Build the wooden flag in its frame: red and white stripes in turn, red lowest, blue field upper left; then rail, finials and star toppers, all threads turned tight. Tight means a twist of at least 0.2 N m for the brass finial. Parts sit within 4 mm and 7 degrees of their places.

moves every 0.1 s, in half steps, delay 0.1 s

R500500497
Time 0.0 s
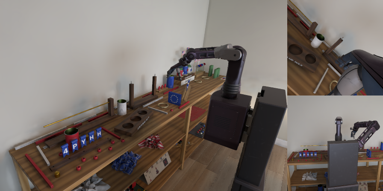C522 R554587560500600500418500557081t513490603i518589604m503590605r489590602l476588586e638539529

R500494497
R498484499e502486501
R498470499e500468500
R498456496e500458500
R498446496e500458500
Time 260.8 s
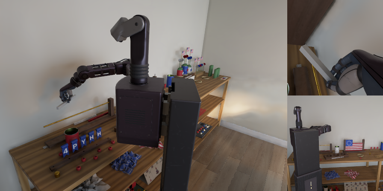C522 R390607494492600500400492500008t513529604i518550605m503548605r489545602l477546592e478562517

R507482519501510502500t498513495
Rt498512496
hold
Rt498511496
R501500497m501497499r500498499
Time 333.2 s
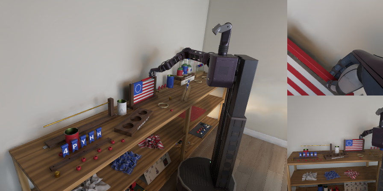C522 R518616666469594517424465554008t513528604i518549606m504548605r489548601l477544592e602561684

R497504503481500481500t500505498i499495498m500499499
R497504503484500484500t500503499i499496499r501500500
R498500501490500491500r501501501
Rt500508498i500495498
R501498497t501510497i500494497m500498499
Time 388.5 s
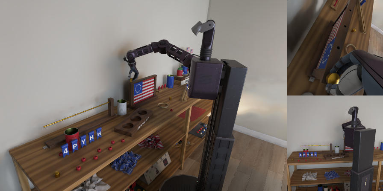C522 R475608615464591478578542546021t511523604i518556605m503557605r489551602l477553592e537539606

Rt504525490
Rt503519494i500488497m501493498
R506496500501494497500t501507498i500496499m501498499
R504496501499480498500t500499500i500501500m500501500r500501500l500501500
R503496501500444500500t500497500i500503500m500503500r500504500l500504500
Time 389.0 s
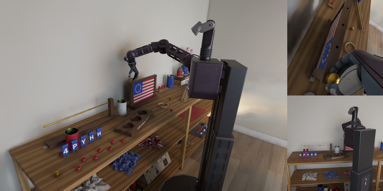C522 R475608615463591479578543545022t512523604i518557605m503557605r489551602l477553592e537539605

R499498503500406500500t500496500i500505500m500505500r500506500l500506500
R496498499500388500500i500504500m500504500e514502514
R495500498500384500500i500501500m500501500l500502500
R494498496500382500500
R494498496500384500500t500499500r500506500l500505500
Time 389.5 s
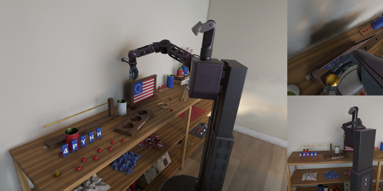C522 R475608616489590459523543588032t512518604i518562605m503562605r489557602l477559592e541540609

R495498493501384502500r500505500
R497498491501384502500i500501500
R499498490500386500500m501500500
R499498490500386500500
R501500491501384502500e498518507
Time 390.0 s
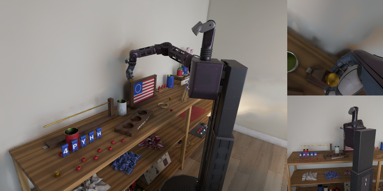C522 R475607615531590471434543562032t512517604i518562605m503561605r489562602l477564592e544545614

R501498491501386502500e497516503
R505498490500386500500e493514498
R507498489500384500500e490514495
R506498492500382500500e487516492
R508498493500384500500e485520493
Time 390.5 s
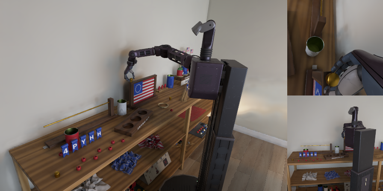C522 R475607614540591512414542472032t512517604i518562605m504561605r489562602l477564592e543549614

R509498495500384500500e485510488
R509500497501384502500e482496485
R509498497501384502500e481490483
R509498497503394501500e485480482
R506498498502434499500e488482483
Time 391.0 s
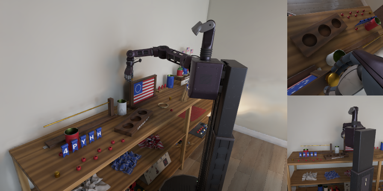C522 R476608614508591541483542411032t512517604i518562605m504561605r489562602l477564592e539550611

R504498499500476500500
hold
R502498499500500500500
hold
hold
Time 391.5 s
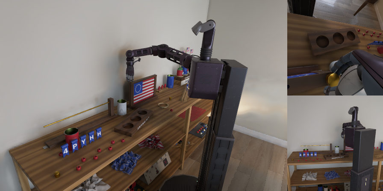C522 R476607615495591542510542410032t512517604i518562605m504561605r489562602l477564592e537548609

hold
hold
R503500497500502500500t500505500i500494500m500495500r500494500l500495500
R503498497500504500500
R501498497500510500500i500494500m500495500r500494500l500495500
R499498498500522500500t501500500i500499500m500499500r500494500l500494500
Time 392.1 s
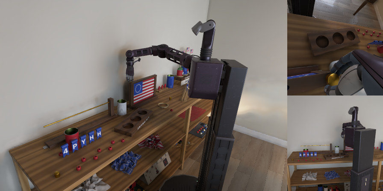C522 R476608614496591542509542410026t512520604i518558606m504558606r489558603l477560592e537548609

R497498497500558500500t501514496i500492497m500495498
R495498498502594499500t503528489i499484494m500492496e510488503
R496498499500610500500t504531487i499482494m500490496
R493496498501614502500t503526490i499485495m500491497e518494515
R494494500501614502500t503528488i499482494m500490497e519500519
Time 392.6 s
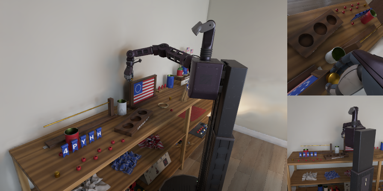C522 R476608615522591537455542421021t513524603i518556605m503557605r489552603l477554592e539546610

R494496502500616500500t503524491i499484495m501491497e519504517
R495496504500614500500t503526489i499483494
R496496506500616500500t503528487i499481493m501490496e515502512
R498496505501616502500t503531487i498480493m500488496r500498500l500497500
R500496506500616500500t503530487
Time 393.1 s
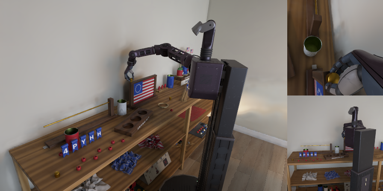C522 R475608614543590500410543499021t513524604i519556605m504558605r489552602l477554592e543547614

R501494508500614500500t503529488i498481494e503494501
R503494508502616499500t502526490i500483495m500490497e499492496
R507496508502616499500t502524491i500484495e495486491
R508496506500614500500t501521493i499487496m501492497e490486489
R510496505500616500500t501517495i499489497m501493498e487488488
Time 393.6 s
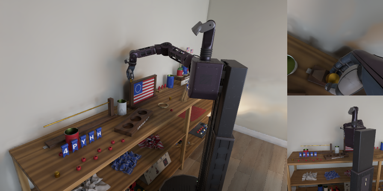C522 R475608615521591463455542578021t513523604i518556606m503557606r489550602l477551592e544544613

R511496502499616498500t501515496i499490497m501494498e486492486
R513496500499616498500t501514496i499491497e483490483
R512496498501614497500t501513497i499492498e483492481
R511496496501616497500t501515496i499491498m500494498e478488474
R511496494502606499500t502519494i499489497m500493497e480484473
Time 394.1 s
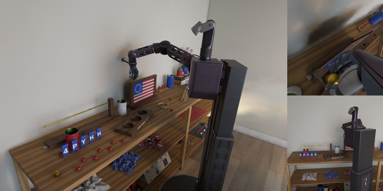C522 R475608616478590463547543577022t512522604i518556606m504557606r489550602l477551592e540541609

R509494495500570500500t502520494e490488482
R506494498500526500500t502519494
R506494498
hold
Rt502515496i500491497m500495498
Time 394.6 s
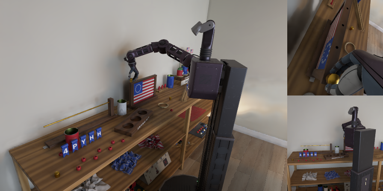C522 R475608616463590479579543544022t512522604i517556606m504557606r489550602l477551592e538539606

R506496498500494500500t501505499i500497499m500498499
R504496499500482500500t500499500i500501500m500501500r500501500l500501500
R502496499500444500500t500497500i499503500m500503500r500504500l500504500
R498498501500408500500t499495500i499505500m500505500r500506500l500506500
R496498499500390500500i500506500r500511500l499511500e514502514
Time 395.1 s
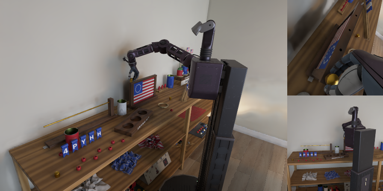C522 R476607616470590469564543564027t513519605i517558606m503559606r489552602l477554592e538539607

R494500500500388500500t500498500i500503500m500502500l500509500
R492498496501386502500
R494500496501386502500
R496498495501388502500
R497498492500386500500t500501500
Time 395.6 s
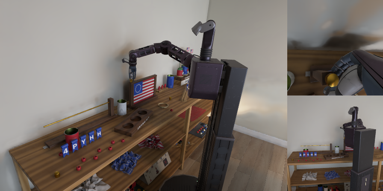C522 R475608615511590459477543588034t512516605i517562606m503562606r489562602l477564592e542542611

R497498491500386500500
R499498490501388502500
R501498491501388502500e503516508
R501498491500388500500e496516501
R502498489502388499500i500499500e493516498
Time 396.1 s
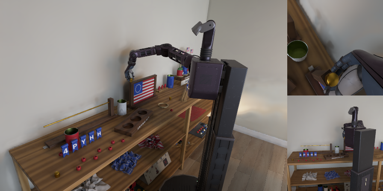C522 R475608615541591488413542524033t512517605i517562606m503562606r489562602l477564592e544547615

R505500490500386500500e492516496
R506498492500386500500e489516493
R508498493500388500500e487514492
R508498493501388502500e487512492
R511500494500386500500e487504488
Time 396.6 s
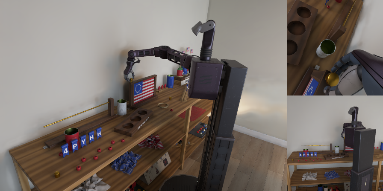C522 R476608614531591529435542437032t512517605i517562606m503562606r489562602l477564592e541551613

R509498497500386500500e483494483
R508498497500394500500e482484479
R506498498501432502500e487486488
hold
R504498499502496499500
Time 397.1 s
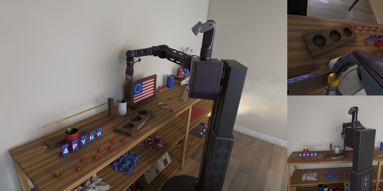C522 R476608614499591542502542409032t512517605i517562606m503562606r489562602l477564592e538549610

hold
R501498497t500505500i500493500m500494500r500494500l500495500
R501498496500502500500
R501498497500506500500t500505500i500494500m500494500r500494500l500495500
R501498497500510500500t500501500i500496499m500498499r500495500l500495500
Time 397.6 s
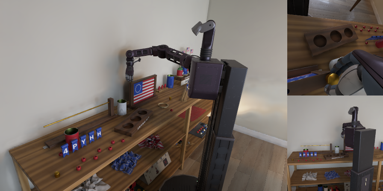C522 R476608614500591542501542409025t512520605i517557606m503558606r489557603l477559592e538549609

R501498497500522500500t501515496i500490497m500495498r500494500l500493500
R497498499500558500500t503527489i500483494m500492496
R496498499501594502500t505533485i499480493m500490496e512488509
R495496498501610502500t504530487i499481493
R493496498500612500500t504528488i498480493m501489497r500499500l500499500
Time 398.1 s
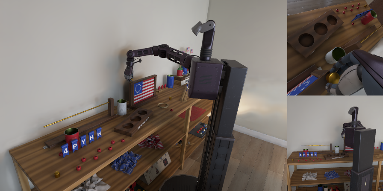C522 R476608615521591537456542421020t512524604i518556606m503557605r489551603l477552592e539548610

R494496500500614500500t504526489i499481493e515500514
R494496502500616500500t503523491i499483494m501491497
R496496506501616502500t502519493i499486495m500493497e515498514
R498496505501616502500t502516495i498488496m500494498e515500514
R500496506500616500500t501514496i498489497
